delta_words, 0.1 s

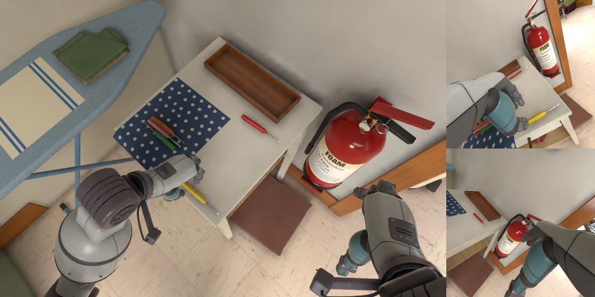R 204 529 50, 0 100 1, 41 -1 91, 119, tips 21 -14 152, 30 130 154, 6 130 154. L -137 692 178, 2 100 2, -66 3 -75, 30, tips 21 -32 153, 30 -83 155, 5 -84 155. Base. Camera 782, -6 93 37, 100 6 0

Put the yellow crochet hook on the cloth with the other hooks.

R right 0t500500500i500500500m500500500 L right 1 down 4 near 1 tipaway 0 open 1t500500500i500500500m500500500 B500500500
